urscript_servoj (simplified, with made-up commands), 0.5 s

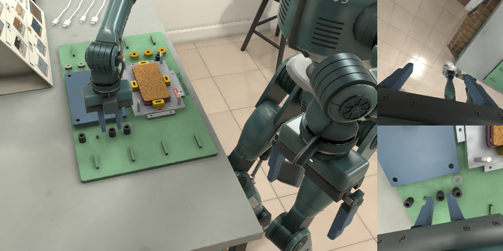R joints 86 36 -102 81 -91 75 -26, 528 -205 46, 0 0 -100, -95 32 0, 28. L joints 124 53 -108 83 -72 101 -152, 488 343 319, 0 0 -100, 0 -100 0, 110. Torso joints 381. Base. Camera 864 553 842, -44 -57 -70, -81 58 3
right: servoj([1.4942, 0.6351, -1.7795, 1.4173, -1.5929, 1.3097, -0.4546])
right: rq_move(189)
left: servoj([2.1555, 0.9258, -1.8918, 1.4435, -1.2497, 1.7684, -2.6478])
left: rq_move(0)
set_torso([0.381])
set_base([0.000, 0.000, 0.0000])

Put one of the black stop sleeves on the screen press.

right: servoj([1.4669, 0.6274, -1.7870, 1.4039, -1.6089, 1.2828, -0.4554])
